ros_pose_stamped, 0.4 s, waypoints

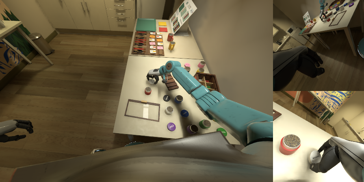R 579 -203 26, 0 0 -100, 70 72 0, 27, tips 15 17 124, 15 74 125, 6 44 70. L 285 480 140, 0 0 -100, -76 64 0, 12, tips 15 -33 124, 24 -60 125, 6 -61 125. Base. Head -9 57. Camera 130 -11 619, 53 -8 -84, -16 -99 0
right_pose: {position: {x: 0.5791, y: -0.2031, z: 0.0264}, orientation: {x: 0.377, y: 0.926, z: -0.002, w: 0.001}}
right_gripper: {position: 0.0274}
right_thumb: {thumb_x: 0.0150, thumb_y: 0.0166, thumb_z: 0.1243}
right_index: {index_x: 0.0147, index_y: 0.0742, index_z: 0.1250}
right_middle: {middle_x: 0.0063, middle_y: 0.0437, middle_z: 0.0702}
left_pose: {position: {x: 0.2851, y: 0.4797, z: 0.1405}, orientation: {x: 0.422, y: -0.907, z: -0.001, w: 0.000}}
left_gripper: {position: 0.0123}
left_thumb: {thumb_x: 0.0150, thumb_y: -0.0333, thumb_z: 0.1241}
left_index: {index_x: 0.0240, index_y: -0.0603, index_z: 0.1249}
left_middle: {middle_x: 0.0062, middle_y: -0.0608, middle_z: 0.1251}
base: {forward: 0.0000, left: 0.0000, turn_left: 0.000}
head: {pan: -0.157, tilt: 0.999}

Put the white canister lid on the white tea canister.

right_pose: {position: {x: 0.5331, y: -0.2133, z: 0.0987}, orientation: {x: 0.309, y: 0.951, z: 0.002, w: -0.002}}
right_gripper: {position: 0.0126}
right_thumb: {thumb_x: 0.0161, thumb_y: 0.0344, thumb_z: 0.1213}
right_index: {index_x: 0.0165, index_y: 0.0583, index_z: 0.1217}
right_middle: {middle_x: 0.0063, middle_y: 0.0437, middle_z: 0.0653}
left_pose: {position: {x: 0.2848, y: 0.4796, z: 0.1406}, orientation: {x: 0.422, y: -0.907, z: -0.001, w: 0.000}}
left_thumb: {thumb_x: 0.0150, thumb_y: -0.0325, thumb_z: 0.1241}
